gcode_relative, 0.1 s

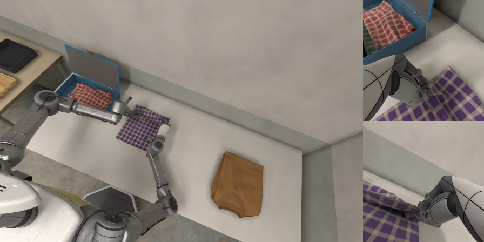R 728 -176 851, 56 15 -82, 83 -10 55, 0, tips 17 42 135, 26 53 135, 7 55 137, -11 51 132. L 722 82 851, 28 -46 -84, -21 -88 42, 0, tips 18 -46 133, 25 -58 135, 7 -53 136, -11 -51 131. Base. Camera 200 -358 1982, 48 6 -87, 36 -92 14

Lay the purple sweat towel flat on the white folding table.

T1 G91 G1 X-0.9 Y0.2 Z-1.6 A0.0 B-0.4 C0.0 S0.6
T2 G91 G1 X-1.7 Y0.5 Z-2.1
